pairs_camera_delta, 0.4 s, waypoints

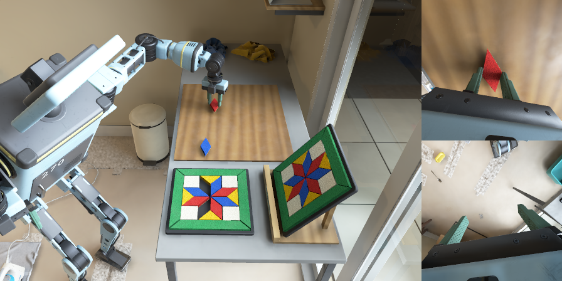R -478 240 834, 0 74 67, 67 -50 55, 110. L 18 -179 1619, 0 74 67, 92 26 -29, 39. Base. Camera 988, 0 -74 -67

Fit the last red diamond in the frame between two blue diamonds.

R: position x=+0 y=+0 z=+0 | L: position x=-4 y=+14 z=-43 rotation rx=-0.2 ry=-1.6 rz=-1.4 grip=-6 | base forward=+0 left=+0 turn_left=+0.0
